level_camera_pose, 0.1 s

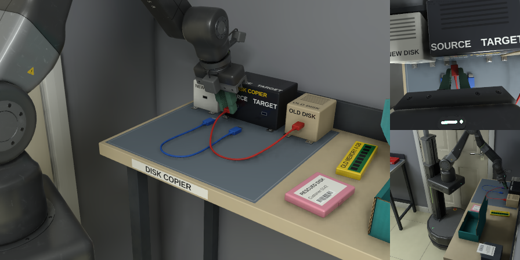R 80 408 1024, 24 92 30, 78 0 -62, 17. Camera 454, 0 42 91, 100 0 0
R520602506524592530578500438017

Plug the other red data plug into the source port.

R521602507524592530578500438000
